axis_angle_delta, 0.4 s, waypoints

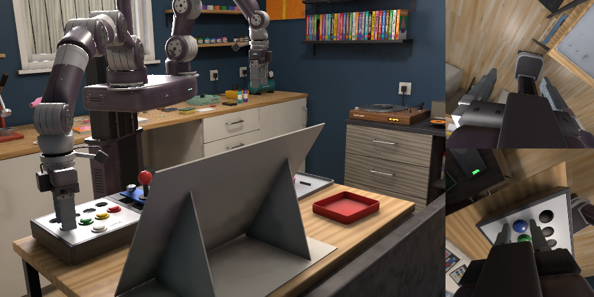R 225 -689 884, 0 -1 -100, -83 56 0, 42. L 379 190 1087, 0 0 -100, 0 -100 0, 94. Base. Camera 886 -1358 1263, -38 89 -25, 92 39 -3

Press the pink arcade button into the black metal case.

right position: 0.1 0.1 0.6; rotation: 0.91 0.39 -0.13 0.1; gripper: 3.9
left position: 0.0 0.0 0.0
base: 0.0 0.0 0.0
